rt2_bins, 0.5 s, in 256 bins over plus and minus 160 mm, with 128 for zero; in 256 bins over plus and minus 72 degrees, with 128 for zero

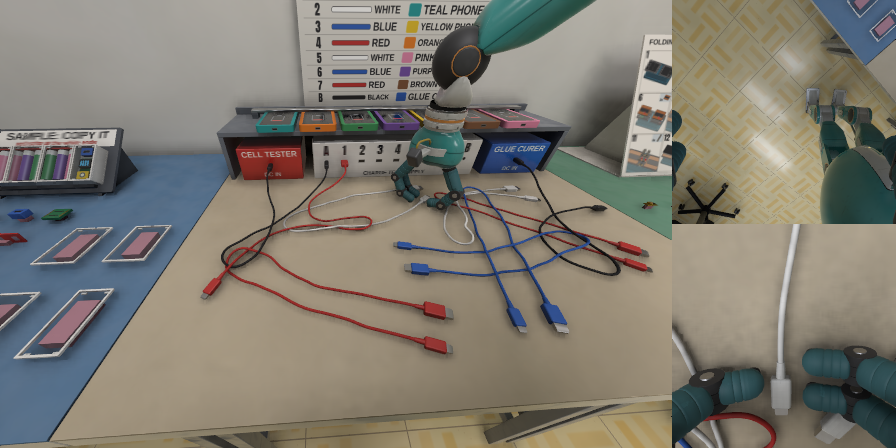R 309 -454 -1, -1 0 -100, 100 2 -1, 22, tips 0 -20 129, 12 18 130, -12 18 130. L 346 331 490, 0 0 -100, 0 -100 0, 126, tips 0 75 145, 12 -74 147, -12 -74 147. Base. Head -46 39. Camera 168 -61 253, 54 -56 -63, -72 -70 0

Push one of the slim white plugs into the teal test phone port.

0 128 128 128 128 128 128 255 128 142 121 128 117 123 128 118 123 128 128 128 128 128 128 0 128 128 128 128 128 128 128 128 128 128 128 128 128 128
